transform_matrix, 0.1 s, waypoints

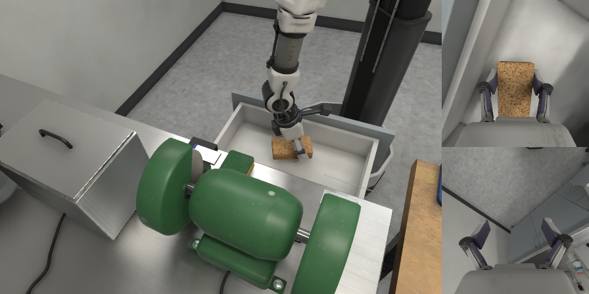R 564 -248 1178, 0 0 -100, 0 100 0, 96. L 444 372 823, -33 11 -94, 33 94 0, 61. Camera 755 841 1521, -11 -62 -78, -95 30 -11
right matrix: -1.000 0.000 -0.001 0.564 0.000 1.000 -0.002 -0.248 0.001 -0.002 -1.000 1.178; gripper: 0.096
left matrix: -0.886 0.329 -0.325 0.444 0.310 0.944 0.111 0.372 0.344 -0.003 -0.939 0.823; gripper: 0.061

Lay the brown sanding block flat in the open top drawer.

right matrix: -1.000 0.000 0.000 0.564 0.000 1.000 -0.001 -0.247 0.000 -0.001 -1.000 1.178
left matrix: -0.886 0.333 -0.323 0.433 0.313 0.943 0.111 0.387 0.341 -0.002 -0.940 0.823; gripper: 0.051
